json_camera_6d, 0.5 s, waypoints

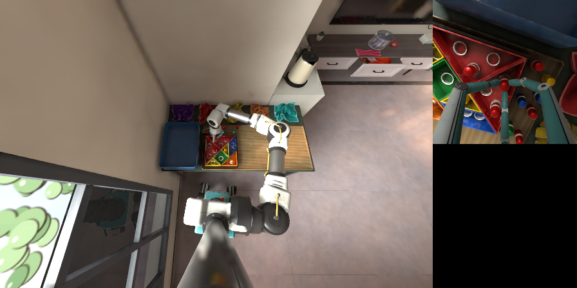R -7 -46 1134, 0 36 93, 21 -91 35, 20, tips 0 -17 199, 14 8 199, -14 8 199. Base. Camera 1830, 0 -36 -93
{"arm": {"position": [-0.007, -0.046, 1.134], "rotation": [-0.979, -0.191, 0.075, 0.205, -0.914, 0.351], "gripper": 0.020, "thumb": [0.000, -0.017, 0.199], "index": [0.014, 0.008, 0.199], "middle": [-0.014, 0.008, 0.199]}, "base": [0.000, 0.000, 0.000]}

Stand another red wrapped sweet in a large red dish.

{"arm": {"position": [-0.007, -0.042, 1.144], "rotation": [-0.978, -0.192, 0.077, 0.206, -0.911, 0.357], "gripper": 0.007, "thumb": [0.000, -0.017, 0.199], "index": [0.013, 0.007, 0.199], "middle": [-0.014, 0.007, 0.199]}, "base": [0.000, 0.000, 0.000]}
